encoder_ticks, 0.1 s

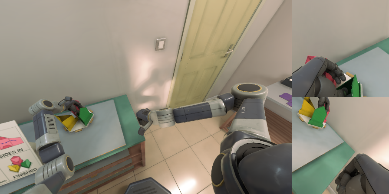R joints 46 86 -112 121 32 -49 72, 429 -66 144, 9 9 -99, 88 47 12, 0, tips 21 44 81, 17 48 125, 6 44 74, -10 40 66, -22 39 59. L joints 24 46 -3 59 28 -72 -8, 652 326 109, 3 -33 -94, -99 -12 1, 14, tips 15 -32 124, 23 -61 125, 6 -62 125, -10 -41 64, -21 -39 58. Torso joints 590. Base. Camera 114 -19 675, 70 -17 -70, -23 -97 0
2568,3029,773,3425,2413,1489,2873,0,21,44,81,17,48,125,6,44,74,-10,40,66,-22,39,59,2323,2567,2011,2722,2362,1223,1955,14,15,-32,124,23,-61,125,6,-62,125,-10,-41,64,-21,-39,58,590,0,0,2048

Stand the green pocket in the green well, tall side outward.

2568,3029,773,3425,2413,1489,2873,0,21,44,81,17,48,125,6,44,75,-10,40,67,-22,39,60,2328,2587,2013,2739,2361,1188,1966,13,15,-32,124,23,-61,125,6,-62,125,-10,-41,66,-21,-39,60,590,0,0,2048
